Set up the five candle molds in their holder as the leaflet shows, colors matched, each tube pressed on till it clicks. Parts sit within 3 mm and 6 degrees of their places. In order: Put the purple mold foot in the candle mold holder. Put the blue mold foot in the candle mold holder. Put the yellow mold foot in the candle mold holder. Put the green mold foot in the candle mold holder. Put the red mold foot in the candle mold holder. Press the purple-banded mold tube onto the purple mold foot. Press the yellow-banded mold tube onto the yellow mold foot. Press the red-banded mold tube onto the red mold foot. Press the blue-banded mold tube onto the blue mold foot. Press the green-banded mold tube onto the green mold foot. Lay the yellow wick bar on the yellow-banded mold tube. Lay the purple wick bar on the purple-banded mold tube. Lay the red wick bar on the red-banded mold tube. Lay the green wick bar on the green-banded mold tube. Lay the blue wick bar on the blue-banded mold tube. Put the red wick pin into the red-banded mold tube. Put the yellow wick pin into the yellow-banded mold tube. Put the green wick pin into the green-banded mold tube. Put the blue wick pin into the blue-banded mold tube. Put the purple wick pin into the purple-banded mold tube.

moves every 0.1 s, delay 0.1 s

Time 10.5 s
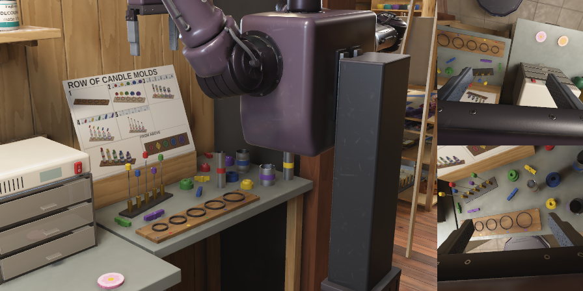C517 R516585651453588511572530563110e621536645 L466538558500600500438500422110e469475481

hold
R500499498499501500500
R499500500498502500500
R497502502496505500500
R495505504492508499500
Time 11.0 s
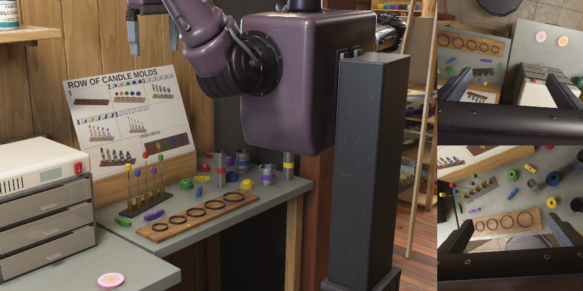C517 R516585651453588510573531561110e621536646 L466538558500600500438500422110e469475481

R492509506488511499500
R491512509486515499500
R490515511484519497500
R489518512482522495500e478502513
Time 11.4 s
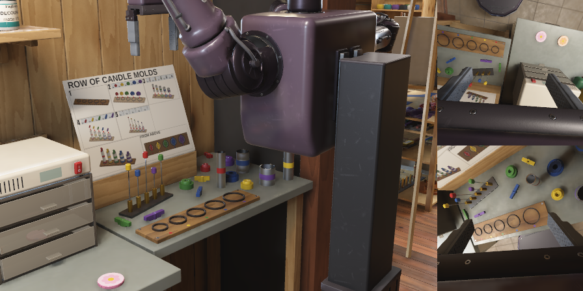C517 R513589655456590503582539542110e616538649 L466538558500600500438500422110e469475481

R489522514481524494500e476500513
R490524517481527493500e474500512 Le499501502
R492528518481530491500e472502512
R493530520483532489500e469501512
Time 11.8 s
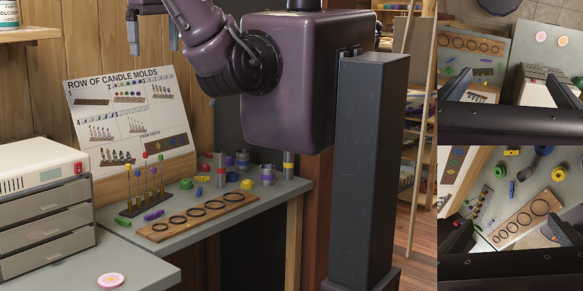C517 R508599662463593491593537498110e606538654 L466538558500600500438500422110e469475481

R495531522484533487500e466498511
R498529525486534486500e464498508
R501528527489535486500e466498507
R504526528492535485500e465496506
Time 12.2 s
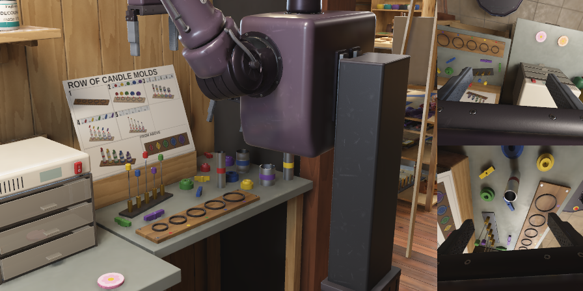C517 R506613672475595483583512446110e592538658 L466538558500600500438500422110e469475481

R506521531495535486500e466494503
R507515533498534487500e467495501
R508509534500533488500e467496499
R508504533502531489500e469496499
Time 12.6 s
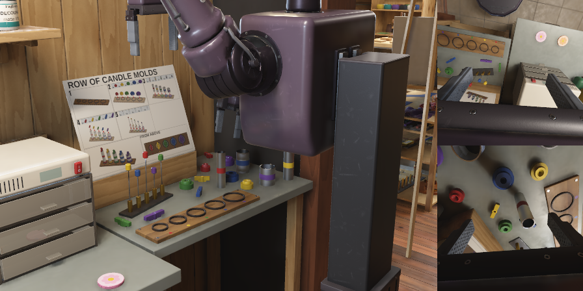C517 R508623687487598484544491411110e578536660 L466538558500600500438500422110e469475481

R507499532504528491500e472494498
R507496530505525493500e475495497
R506492527506521494500e478494497
R505491522505518495500e479496497
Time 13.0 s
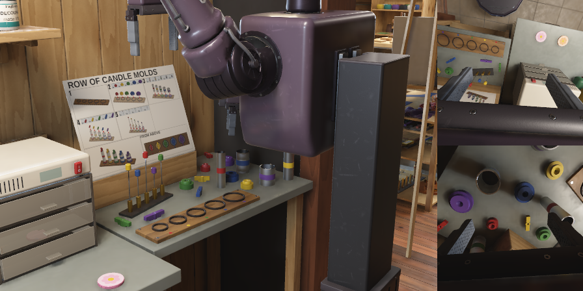C517 R511624702495600492500492400110e567534659 L466538558500600500438500422110e469475481

R504491517505514497500e484499497
R503493512504510498500e487498497
R502496506502506499500
R501497501
